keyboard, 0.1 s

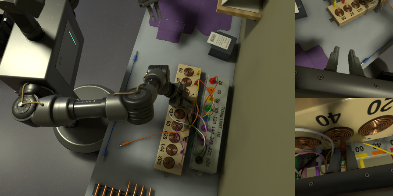R 214 1078 390, 72 67 -19, 25 0 97, 13. L 48 926 782, 34 74 -58, -86 0 -50, 22. Base. Camera 1138, 0 93 36, 100 0 0

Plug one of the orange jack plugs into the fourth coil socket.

R> x13
